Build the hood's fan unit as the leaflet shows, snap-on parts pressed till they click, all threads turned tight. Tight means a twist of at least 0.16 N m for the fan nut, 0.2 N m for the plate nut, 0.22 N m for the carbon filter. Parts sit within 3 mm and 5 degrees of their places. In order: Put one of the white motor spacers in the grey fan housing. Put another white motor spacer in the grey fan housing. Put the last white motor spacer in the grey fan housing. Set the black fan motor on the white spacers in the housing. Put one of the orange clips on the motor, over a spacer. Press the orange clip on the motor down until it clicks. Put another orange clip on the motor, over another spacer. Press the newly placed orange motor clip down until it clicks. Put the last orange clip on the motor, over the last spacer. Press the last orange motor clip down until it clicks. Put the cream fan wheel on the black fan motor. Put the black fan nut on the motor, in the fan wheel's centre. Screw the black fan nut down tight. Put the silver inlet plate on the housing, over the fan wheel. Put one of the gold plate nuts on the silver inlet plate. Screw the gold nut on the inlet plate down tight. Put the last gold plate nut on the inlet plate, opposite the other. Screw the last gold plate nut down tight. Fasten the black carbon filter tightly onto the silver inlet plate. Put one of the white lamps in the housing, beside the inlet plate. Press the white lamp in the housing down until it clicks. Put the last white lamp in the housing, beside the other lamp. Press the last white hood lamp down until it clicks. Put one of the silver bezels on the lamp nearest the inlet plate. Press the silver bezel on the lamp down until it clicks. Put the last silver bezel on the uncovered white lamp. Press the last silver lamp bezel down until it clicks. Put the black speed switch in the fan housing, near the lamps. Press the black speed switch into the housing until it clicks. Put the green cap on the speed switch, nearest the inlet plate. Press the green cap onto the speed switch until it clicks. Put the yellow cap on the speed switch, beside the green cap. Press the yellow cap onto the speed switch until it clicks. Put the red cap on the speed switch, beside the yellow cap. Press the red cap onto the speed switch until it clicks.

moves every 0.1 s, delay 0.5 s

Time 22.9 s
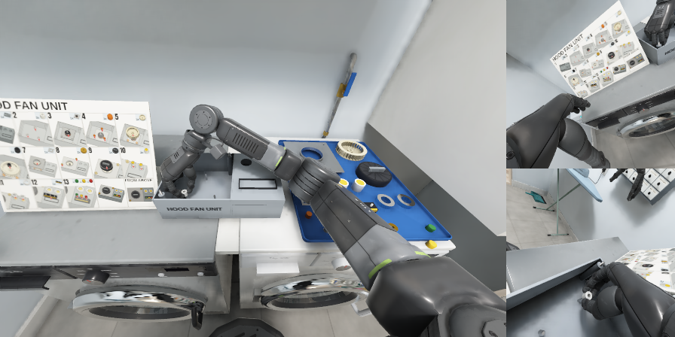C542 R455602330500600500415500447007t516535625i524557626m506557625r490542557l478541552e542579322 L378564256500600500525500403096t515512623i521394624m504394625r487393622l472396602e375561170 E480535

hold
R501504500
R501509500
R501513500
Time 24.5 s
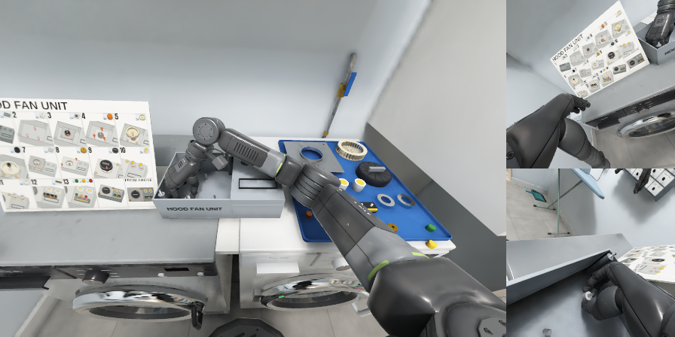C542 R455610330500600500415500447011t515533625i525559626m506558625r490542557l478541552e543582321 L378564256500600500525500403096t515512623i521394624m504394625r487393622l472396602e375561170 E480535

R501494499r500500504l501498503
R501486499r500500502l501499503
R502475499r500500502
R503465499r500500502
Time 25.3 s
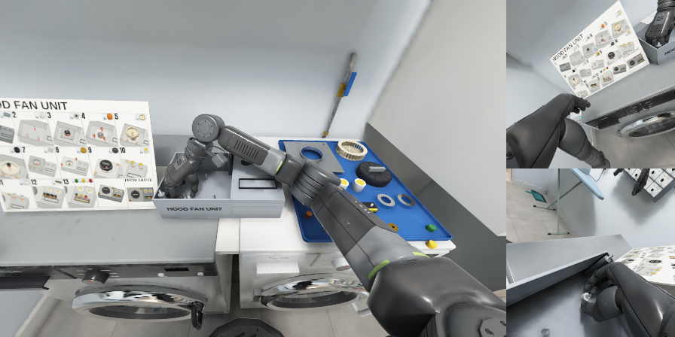C542 R455605330500600500415500447018t515531625i524563626m506563626r490540564l479538558e543580322 L378564256500600500525500403096t515512623i521394624m504394625r487393622l472396602e375561170 E480535

R542481491e537496502
R551483489499502500500
R556485488499502500500
R557488488499502500500
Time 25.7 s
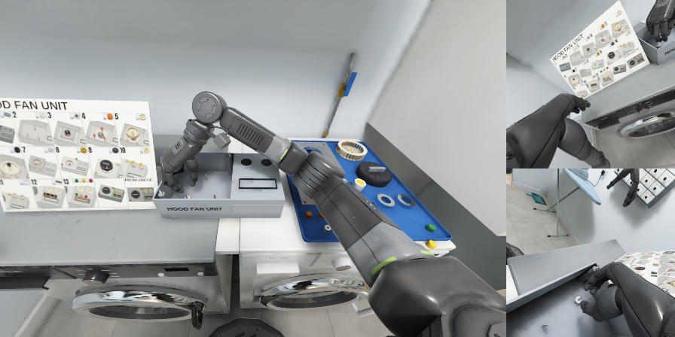C542 R460592329500600500415500447019t515530625i524564626m506564626r490541566l478539559e546574324 L378564256500600500525500403096t515512623i521394624m504394625r487393622l472396602e375561170 E480535

R558490488500502500500
R559493487
R558496487499502499500
R558500488499502499500
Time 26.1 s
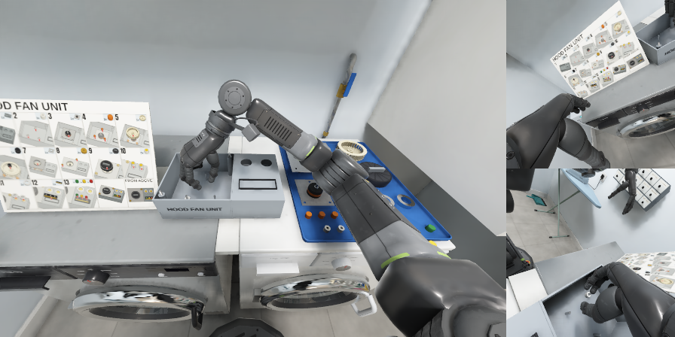C542 R477585326499600500414500450022t515529625i524565626m506565626r490541566l478539559e562574324 L378564256500600500525500403096t515512623i521394624m504394625r487393622l472396602e375561170 E480535

R559504488499502499500e557499473
R559508488500502500500
R557512488499502500500
R556516488499502500500
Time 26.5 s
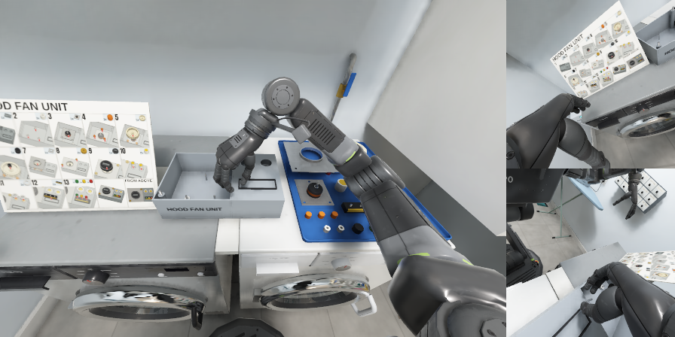C542 R499583321499600501412500452022t515529625i524565626m506565626r490541566l478539559e581576319 L378564256500600500525500403096t515512623i521394624m504394625r487393622l472396602e375561170 E480535

R555519489499502500500
R555520489500502499500
R554520489500502499500
R550519489
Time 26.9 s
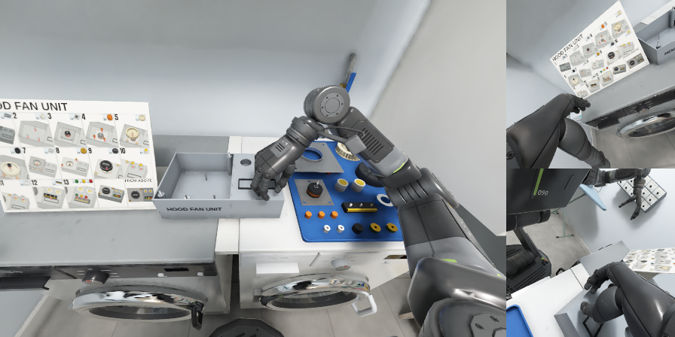C542 R521585316499600501411500455022t515529625i524565626m506565626r490541566l478539559e604575307 L378564256500600500525500403096t515512623i521394624m504394625r487393622l472396602e375561170 E480535

R543517491500501500500
R534514494500501500500
R522511496500501500500e506475476
R512510499
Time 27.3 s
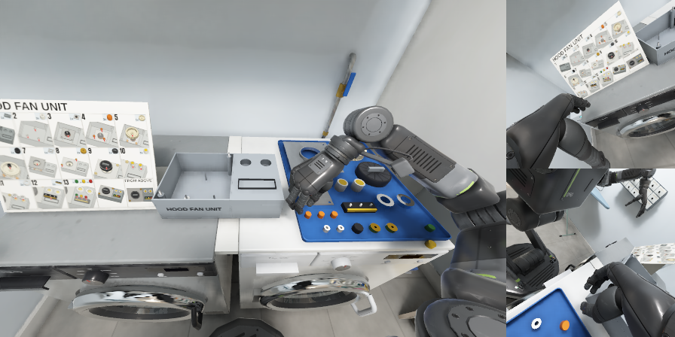C542 R542593311500600500410500457022t515529625i524565626m506565626r490541566l478539559e624566285 L378564256500600500525500403096t515512623i521394624m504394625r487393622l472396602e375561170 E480535

R505508500
R501506501
hold
R500501501
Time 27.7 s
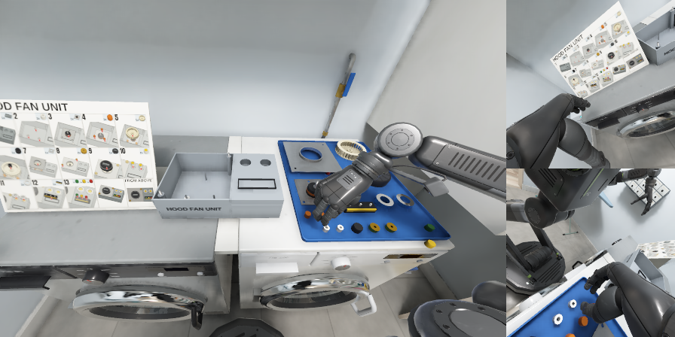C542 R556599309499600501409500458022t515529625i524565626m506565626r490541566l478539559e631549269 L378564256500600500525500403096t515512623i521394624m504394625r487393622l472396602e375561170 E480535

hold
hold
R500500500
R500501500
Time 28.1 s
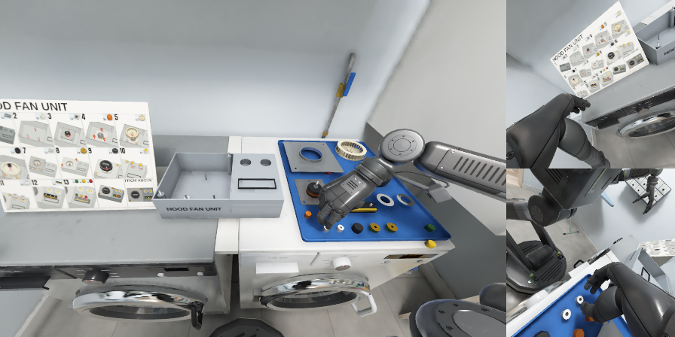C542 R557601308500600501409500458022t515529625i524565626m506565626r490541566l478539559e631548267 L378564256500600500525500403096t515512623i521394624m504394625r487393622l472396602e375561170 E480535

R500505500
R500510501
R499515501
R499517501
R500515501
R500511501t500505500i500495500m500497500
R500507501t500507500i500493500m500494500
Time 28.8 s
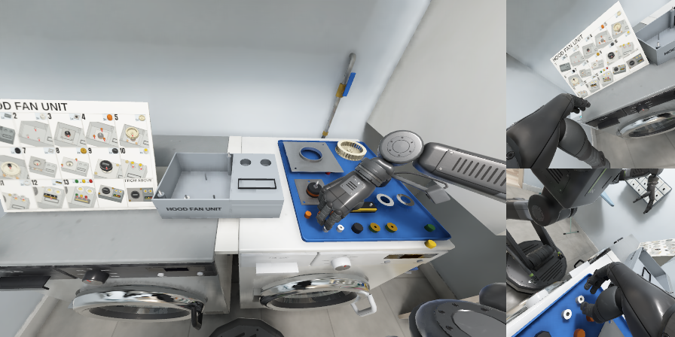C542 R557603308500600500409500458022t515529625i524565626m506565626r490541566l478539559e631548268 L378564256500600500525500403096t515512623i521394624m504394625r487393622l472396602e375561170 E480535

R500504500t500507500i500493500
Rt500506499i500493499m500494499
Rt500501499i500493499m500494499
Rt500505498i499497499m500498499
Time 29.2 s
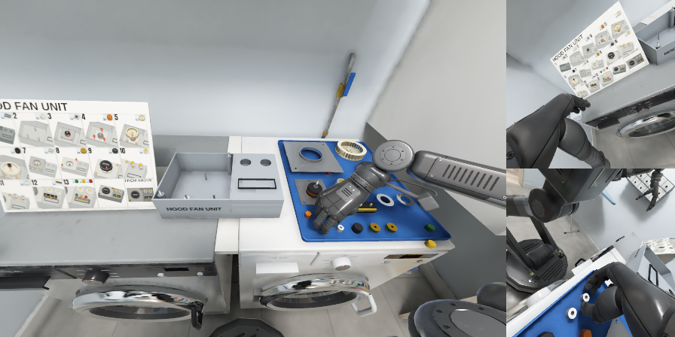C542 R557609308500600500409500458022t515529625i524565626m506565626r490541566l478539559e631549268 L378564256500600500525500403096t515512623i521394624m504394625r487393622l472396602e375561170 E480535

R500500501t501510497i499497499m500498499r500500497l501500498
Rt501511497
Rr500500497l501500497
Rt501508498i499496498m500497498r500500497
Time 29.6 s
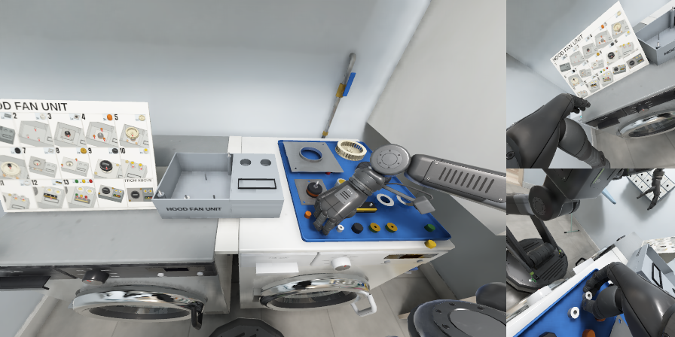C542 R557610308500600500409500458009t515535625i524557626m506559626r490541566l478539559e631549269 L378564256500600500525500403096t515512623i521394624m504394625r487393622l472396602e375561170 E480535

Rl500500498
Rr500500497l500500498
hold
R499500501r500501498l500501498
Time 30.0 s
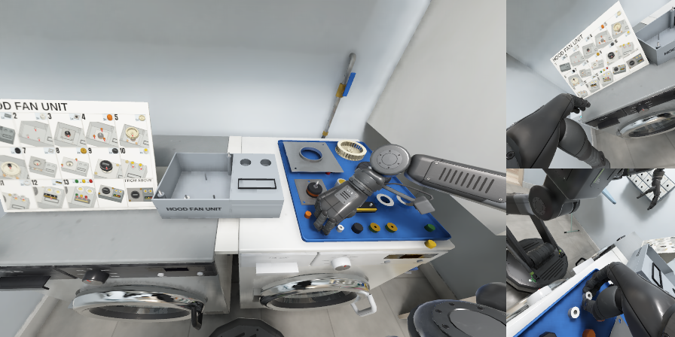C542 R557610308500600501409500458008t515536624i524557626m507559626r490541563l479539557e631549269 L378564256500600500525500403096t515512623i521394624m504394625r487393622l472396602e375561170 E480535

R498500501
hold
R499500501r500501498l500501499
hold
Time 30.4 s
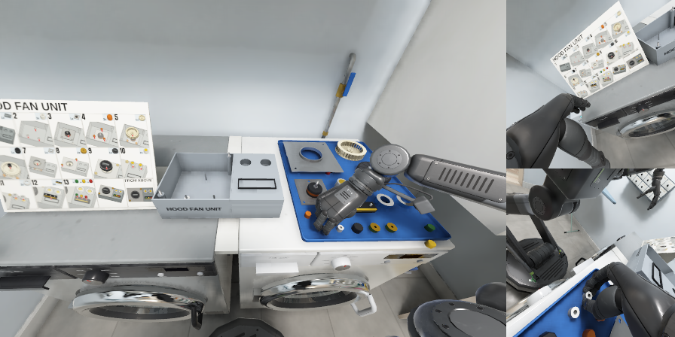C542 R557610308500600501409500458008t515536624i524557625m507559625r490540560l479539554e631549269 L378564256500600500525500403096t515512623i521394624m504394625r487393622l472396602e375561170 E480535

R500500501
hold
R500497501
R499491501
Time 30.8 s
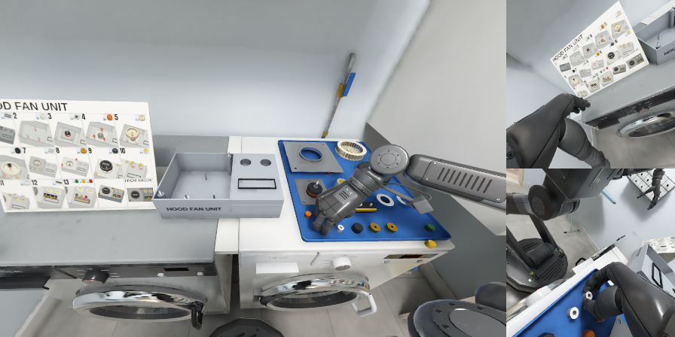C542 R556610309500600501409500458008t515536624i524557625m507559625r490542557l478541552e631550269 L378564256500600500525500403096t515512623i521394624m504394625r487393622l472396602e375561170 E480535

R495484502
R489481503
R480478506499499500500
R469474509
R461470512499498500500
R456467514500498500500
R454465514500498500500
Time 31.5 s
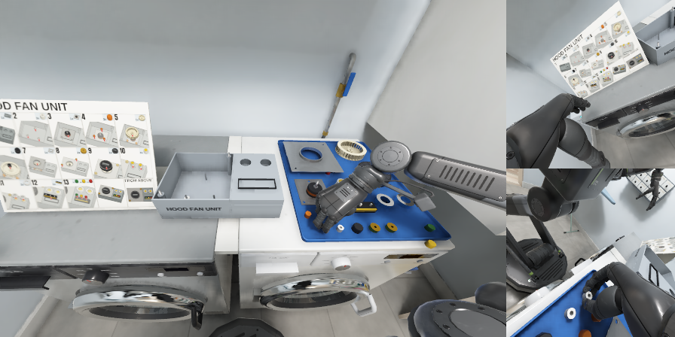C542 R555606309500600501409500458008t515536624i524557625m507559625r490542557l478541552e631551270 L378564256500600500525500403096t515512623i521394624m504394625r487393622l472396602e375561170 E480535

R451464514500498500500
R450469513500498500500
R448474514500497500500
R447482515
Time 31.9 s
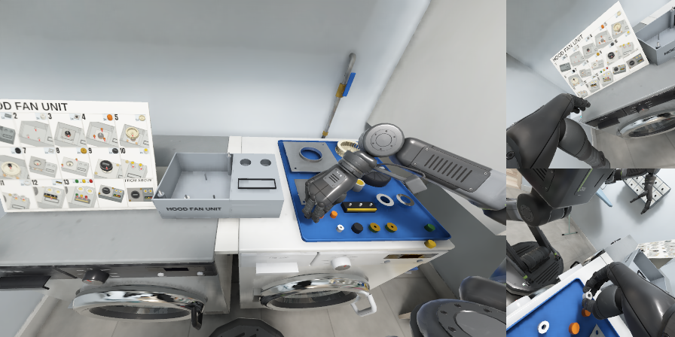C542 R541595313500600500410499456008t515536624i524557625m507559625r490542557l478541552e623568287 L378564256500600500525500403096t515512623i521394624m504394625r487393622l472396602e375561170 E480535

R445489516500497500500e444496534
R443498515e446496528
R443506515501497500500
R446512515
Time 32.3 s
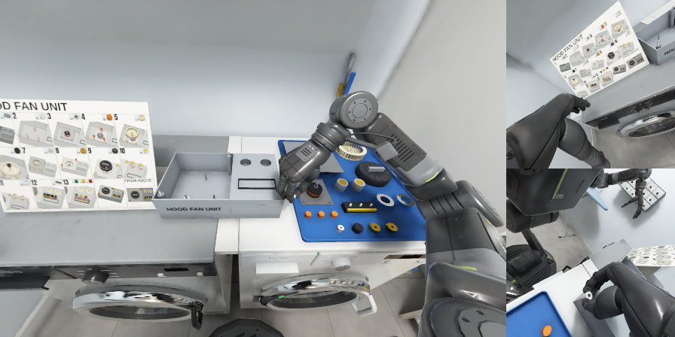C542 R522583318500600500411500454008t515536624i524557625m507559625r490542557l478541552e601575308 L378564256500600500525500403096t515512623i521394624m504394625r487393622l472396602e375561170 E480535

R447514515501497501500
R453517514
R462519511500498501500t502508498
R474522509
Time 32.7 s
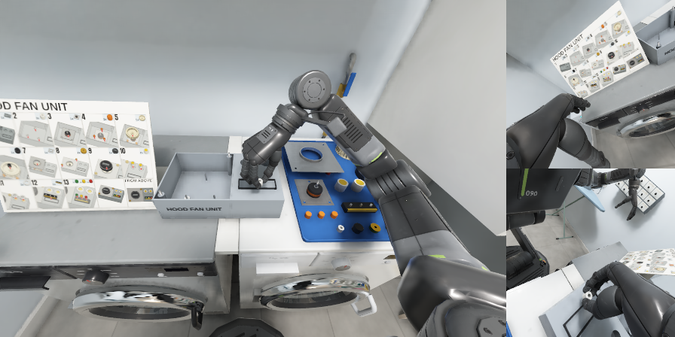C542 R503580324501600499413500451008t515536624i524557625m507559625r490542557l478541552e580574320 L378564256500600500525500403096t515512623i521394624m504394625r487393622l472396602e375561170 E480535

R483528506
R491528503501500501500
R497526501
R500519500
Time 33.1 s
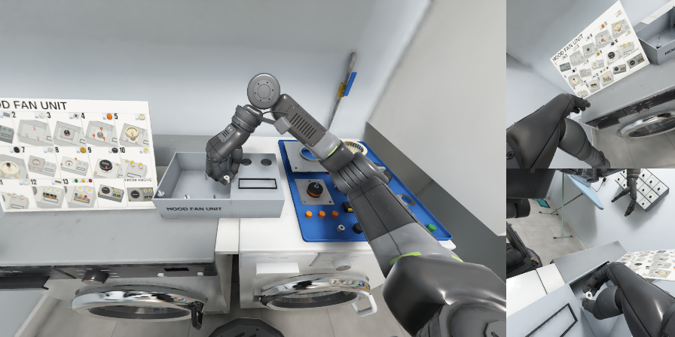C542 R483586329501600499414501448008t515536624i524557625m507559625r490542557l478541552e563575323 L378564256500600500525500403096t515512623i521394624m504394625r487393622l472396602e375561170 E480535

R502514499
R501508499
R501505499
R501502500
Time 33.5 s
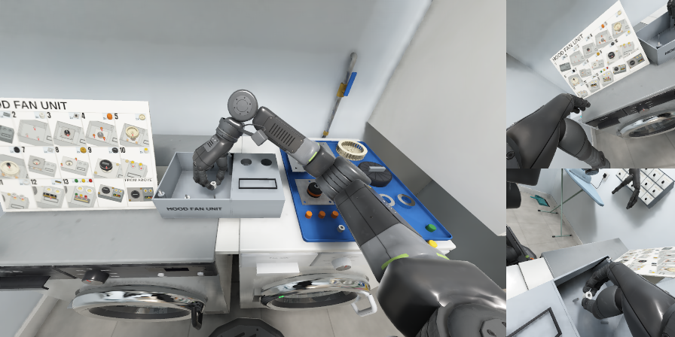C542 R476596331501600499415500448008t516536625i524557625m507559625r490542557l478541552e560580322 L378564256500600500525500403096t515512623i521394624m504394625r487393622l472396602e375561170 E480535

hold
hold
hold
hold
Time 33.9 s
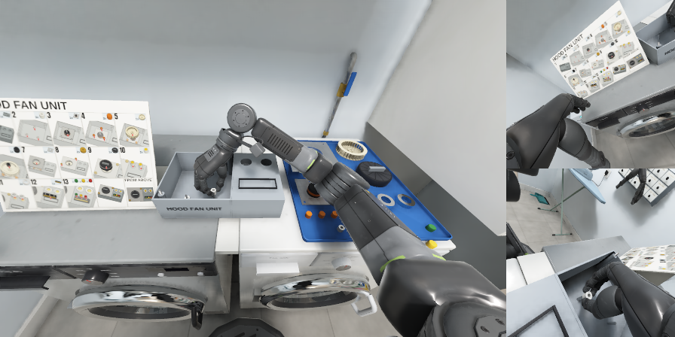C542 R476601331500600500415500447008t516536625i524557625m507559625r490542557l478541552e561583322 L378564256500600500525500403096t515512623i521394624m504394625r487393622l472396602e375561170 E480535

hold
hold
hold
R502499499
hold
R502499499
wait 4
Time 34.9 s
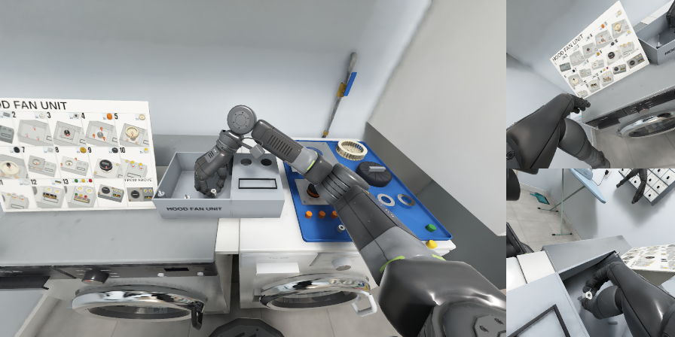C542 R476602331500600500415500447008t516536625i524557625m507559625r490542557l478541552e561583322 L378564256500600500525500403096t515512623i521394624m504394625r487393622l472396602e375561170 E480535

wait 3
R501499499
R501500498
R501502498
R501504499
hold
R501501500
hold
hold
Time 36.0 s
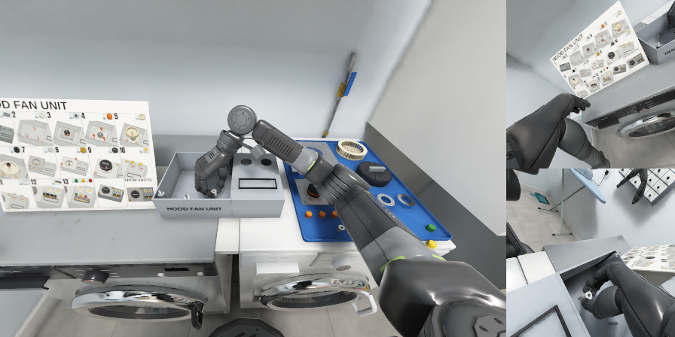C542 R476602331500600500415500447008t516536625i524557625m507559625r490542557l478541552e561583321 L378564256500600500525500403096t515512623i521394624m504394625r487393622l472396602e375561170 E480535

R501504499
R501509499
R501513499
R501512500
R501510500
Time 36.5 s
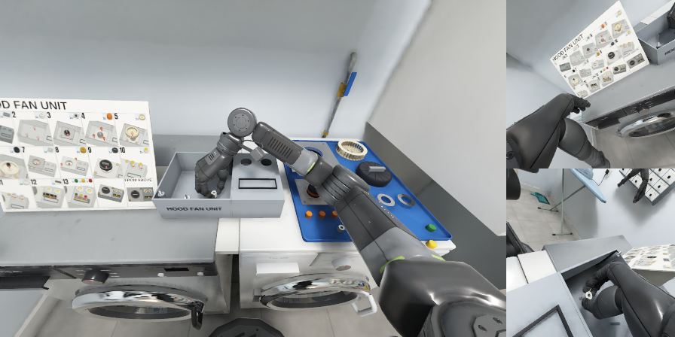C542 R476603331500600500415500447008t516536625i524557625m507559625r490542557l478541552e561584321 L378564256500600500525500403096t515512623i521394624m504394625r487393622l472396602e375561170 E480535

R501507500t500506498i499497499m500498500e502500499
Rt500502500i500499500m500499500
Rt500499500i500501500m500501500
R502498499t500499500i500501500
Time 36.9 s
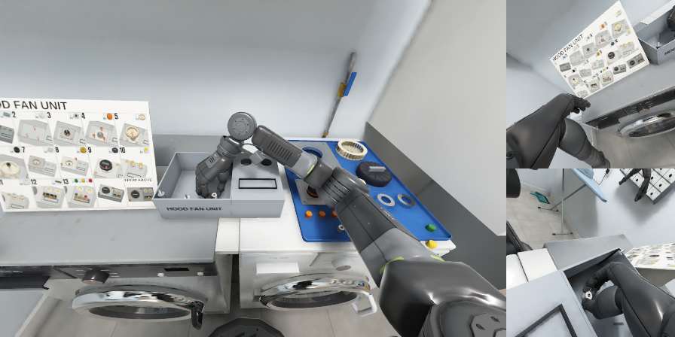C542 R476608331500600500415500447008t516536625i524557625m507559625r490542557l478541552e562586320 L378564256500600500525500403096t515512623i521394624m504394625r487393622l472396602e375561170 E480535

Rt500498500i500502500m500502500
Rt500498500i500502500m500503500
R501499500t500496500i500504500m500504500
Rm500502500r500500502l500499502
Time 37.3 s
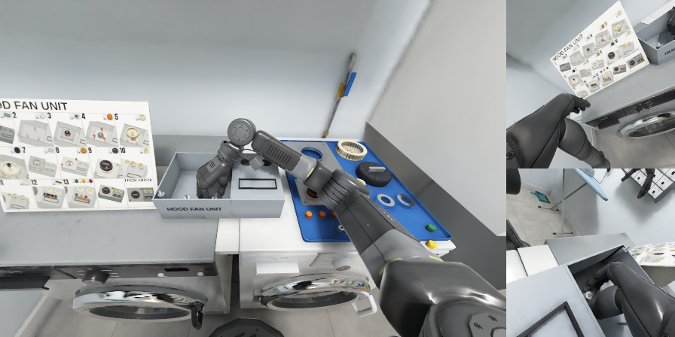C542 R476610331500600500415500447010t516535625i524558626m507560625r490542557l478541552e562586320 L378564256500600500525500403096t515512623i521394624m504394625r487393622l472396602e375561170 E480535

Rl501498503
Rm500499500r500498506l501498505
R501494499r500499504
R501486499r500500504l500500503
